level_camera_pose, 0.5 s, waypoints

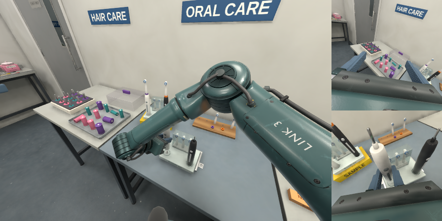R 2 390 357, 58 52 63, 74 -1 -67, 27. L -484 129 271, -16 19 97, 98 -4 18, 110. Base. Head -3 34. Camera 521, 0 57 82, 100 0 0
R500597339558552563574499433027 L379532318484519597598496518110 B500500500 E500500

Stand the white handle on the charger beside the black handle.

R500602339557553563574500433000
